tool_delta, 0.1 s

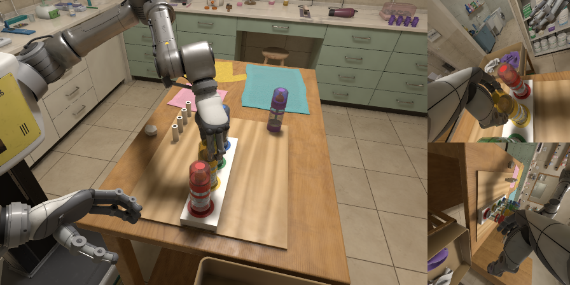R -158 445 262, 89 42 -19, 13 16 98, 78, tips 11 4 134, 24 98 135, 6 98 135, -12 99 132. L -2 469 532, 1 100 -1, -41 1 91, 46, tips 13 -18 134, 27 -80 135, 7 -80 134, -12 -46 60. Base. Camera 1499, 1 64 77, 100 -2 0

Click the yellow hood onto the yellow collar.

R500500501500500500499t500500500i500500500m500500501r500500500 L499501502499501500485t504458487i497520495m500517495r500500500 B500500500
